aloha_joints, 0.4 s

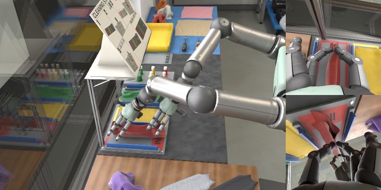R joints 112 0 -113 87 -46 -9 85, 632 158 99, 51 34 -79, -17 94 30, 0, tips 0 -3 143, 23 85 142, 0 14 147, -23 88 141. L joints 110 23 -123 75 -50 -14 -115, 805 204 105, 67 10 -74, 19 -98 4, 1, tips 0 12 144, 23 -86 141, 0 -7 145, -23 -87 141. Torso joints 605. Base. Camera 257 1256 1097, 29 -76 -58, -95 -31 -7
[1.928, 0.396, -2.151, 1.316, -0.870, -0.236, -2.006, 0.01, 0.000, 0.012, 0.144, 0.023, -0.086, 0.141, 0.000, -0.007, 0.145, -0.023, -0.087, 0.141, 1.952, 0.002, -1.976, 1.526, -0.800, -0.154, 1.487, 0.00, 0.000, -0.003, 0.143, 0.023, 0.085, 0.142, 0.000, 0.014, 0.147, -0.023, 0.088, 0.141, 0.605, 0.000, 0.000, 0.000]

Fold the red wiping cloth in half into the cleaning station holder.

[1.939, 0.394, -2.172, 1.318, -0.871, -0.227, -1.994, 0.00, 0.000, 0.010, 0.143, 0.023, -0.085, 0.141, 0.000, -0.005, 0.144, -0.023, -0.086, 0.140, 1.947, -0.012, -1.973, 1.514, -0.804, -0.155, 1.490, 0.00, 0.000, -0.001, 0.143, 0.023, 0.085, 0.142, 0.000, 0.006, 0.144, -0.023, 0.092, 0.137, 0.605, 0.000, 0.000, 0.000]
